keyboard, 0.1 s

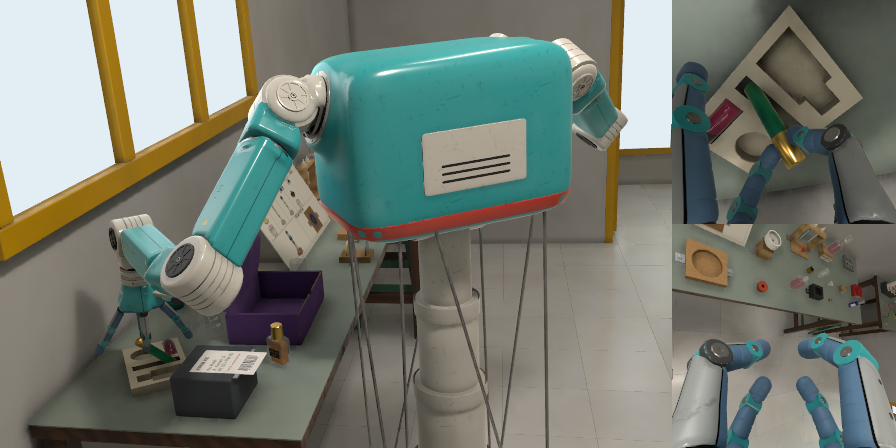R 270 336 1913, -39 66 65, 78 -14 61, 36, tips 0 -24 123, 25 0 123, 0 25 123, -25 0 123. L -410 619 1263, -5 100 0, 36 2 -93, 11, tips 0 12 122, 80 0 120, 0 -12 123, -84 0 119. Base. Camera 685, -3 31 95, 100 8 0

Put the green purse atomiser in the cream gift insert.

L> a4 f3 s1 x11
